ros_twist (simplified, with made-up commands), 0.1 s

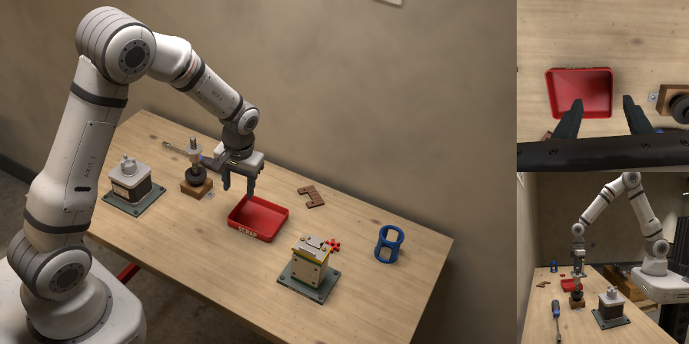R 525 -18 119, 0 1 -100, -31 95 1, 52. Base. Camera -126 -651 1012, 55 48 -68, 67 -74 2

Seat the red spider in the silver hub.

twist: {linear: {x: 0.122, y: -0.272, z: -0.059}, angular: {x: 0.00, y: -0.03, z: 0.88}}
gripper: {position: 0.052}
cmd_vel: {linear: {x: 0.000, y: 0.000}, angular: {z: 0.00}}
